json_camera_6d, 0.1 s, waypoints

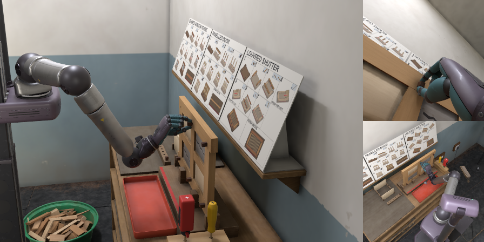R 25 12 1571, 97 -4 22, 4 -94 -35, 0, tips 16 36 124, 16 59 125, 7 44 70, -10 40 61, -21 40 55. Camera 1653, 3 -94 -35
{"arm": {"position": [0.025, 0.012, 1.571], "rotation": [-0.223, -0.347, 0.911, 0.039, -0.937, -0.347], "gripper": 0.000, "thumb": [0.016, 0.036, 0.124], "index": [0.016, 0.059, 0.125], "middle": [0.007, 0.044, 0.070], "ring": [-0.010, 0.040, 0.061], "little": [-0.021, 0.040, 0.055]}}

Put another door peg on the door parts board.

{"arm": {"position": [-0.013, 0.014, 1.564], "rotation": [-0.222, -0.348, 0.911, 0.056, -0.937, -0.345], "gripper": 0.001, "thumb": [0.016, 0.046, 0.120], "index": [0.018, 0.048, 0.122], "middle": [0.007, 0.044, 0.065], "ring": [-0.010, 0.041, 0.057], "little": [-0.021, 0.040, 0.053]}}
